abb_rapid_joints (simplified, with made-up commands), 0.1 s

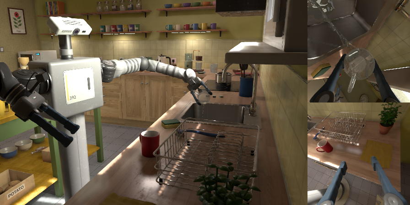R joints 71 92 -57 117 -88 66 -35, 502 -378 220, 56 47 -68, 64 -77 0, 83. L joints 65 96 -81 77 -32 65 18, 503 612 128, 72 -56 -42, 64 27 72, 77. Camera 1104 -815 492, -55 80 -25, 83 56 -1
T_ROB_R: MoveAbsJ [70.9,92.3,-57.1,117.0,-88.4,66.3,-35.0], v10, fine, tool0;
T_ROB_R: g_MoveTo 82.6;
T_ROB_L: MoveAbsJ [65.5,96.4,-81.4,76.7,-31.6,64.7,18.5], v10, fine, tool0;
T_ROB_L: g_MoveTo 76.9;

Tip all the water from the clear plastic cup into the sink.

T_ROB_R: MoveAbsJ [70.9,92.3,-57.1,117.0,-88.5,66.3,-34.9], v10, fine, tool0;
T_ROB_L: MoveAbsJ [70.5,95.9,-92.6,74.0,-14.6,67.2,8.6], v500, fine, tool0;
T_ROB_L: g_MoveTo 74.2;
